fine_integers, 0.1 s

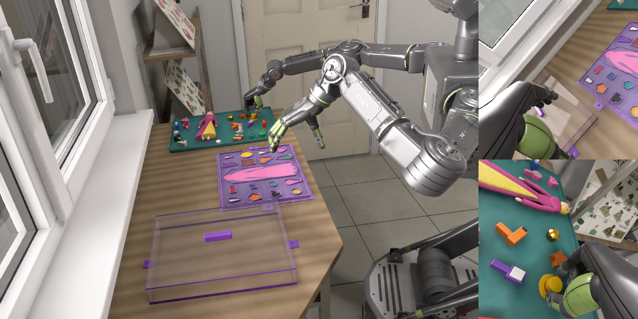R 711 -383 23, 0 0 -100, 96 -27 0, 9, tips 15 30 124, 16 64 125, 6 44 72, -10 40 64, -21 39 58. L 454 288 241, 0 0 -100, -100 0 0, 96, tips 15 12 123, 21 -106 124, 4 -106 125, -13 -107 122, -28 -104 102. Base. Camera 343 1257 762, 23 -84 -49, -97 -21 -11
71091,-38330,2252,-25048,-18897,-43,850,1525,3049,12420,1574,6446,12521,627,4352,7223,-987,4020,6409,-2098,3911,5775,45438,28825,24117,22194,-22210,-40,9600,1505,1197,12309,2109,-10565,12424,399,-10619,12530,-1253,-10689,12154,-2814,-10437,10222,0,0,0

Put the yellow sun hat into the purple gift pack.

71103,-38323,3334,-25047,-18897,-46,0,1619,4057,12157,1653,5349,12219,627,4352,6927,-987,4020,6113,-2031,3907,5613,45422,28845,24118,22201,-22214,-24,9600,1505,1197,12309,2109,-10565,12424,399,-10619,12530,-1253,-10689,12154,-2814,-10437,10222,0,0,0
